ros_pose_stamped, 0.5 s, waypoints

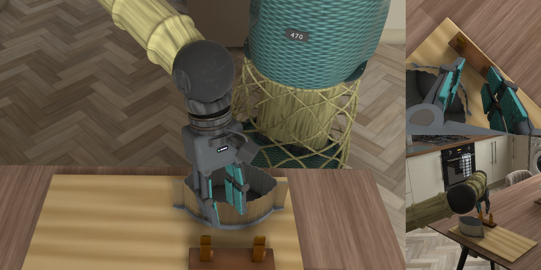R 792 16 140, 18 24 -95, 77 -64 -1, 39. Camera 1210 147 710, -67 -27 -69, -39 92 2
pose: {position: {x: 0.7924, y: 0.0161, z: 0.1398}, orientation: {x: -0.895, y: -0.419, z: -0.135, w: 0.068}}
gripper: {position: 0.0392}

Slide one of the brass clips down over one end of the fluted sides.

pose: {position: {x: 0.8185, y: 0.0003, z: 0.1400}, orientation: {x: -0.725, y: -0.685, z: -0.052, w: 0.045}}
